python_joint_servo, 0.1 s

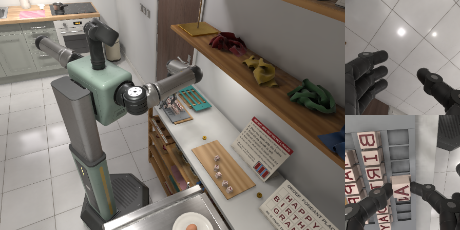R joints 98 18 -111 91 -71 11 6, 525 -67 105, -6 2 -100, -92 39 7, 18, tips 0 -20 144, 23 78 145, 0 15 145, -23 79 145. L joints 47 99 -89 84 -50 9 0, 250 700 -6, -1 0 -100, -19 98 0, 40, tips 0 29 145, 23 -28 147, 0 -28 147, -23 -28 147. Torso joints 802. Base. Camera -474 -857 1104, 60 45 -66, 64 -76 6
right.servo_j([1.705, 0.311, -1.938, 1.584, -1.237, 0.190, 0.106])
right.gripper.move(0.018)
right.move_thumb(0.000, -0.020, 0.144)
right.move_index(0.023, 0.078, 0.145)
right.move_middle(0.000, 0.015, 0.145)
right.move_ring(-0.023, 0.079, 0.145)
left.servo_j([0.820, 1.720, -1.547, 1.469, -0.865, 0.163, 0.003])
left.gripper.move(0.040)
left.move_thumb(0.000, 0.029, 0.145)
left.move_index(0.023, -0.028, 0.147)
left.move_middle(0.000, -0.028, 0.147)
left.move_ring(-0.023, -0.028, 0.147)
torso.move(0.802)
base.move(0.000, 0.000, 0.000)

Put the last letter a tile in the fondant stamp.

right.servo_j([1.690, 0.281, -1.936, 1.549, -1.230, 0.183, 0.113])
right.gripper.move(0.002)
right.move_thumb(0.000, 0.000, 0.136)
right.move_index(0.023, 0.079, 0.145)
right.move_middle(0.000, -0.013, 0.131)
left.servo_j([0.820, 1.723, -1.547, 1.474, -0.865, 0.161, 0.004])
left.move_index(0.023, -0.027, 0.147)
left.move_middle(0.000, -0.027, 0.147)
left.move_ring(-0.023, -0.027, 0.147)
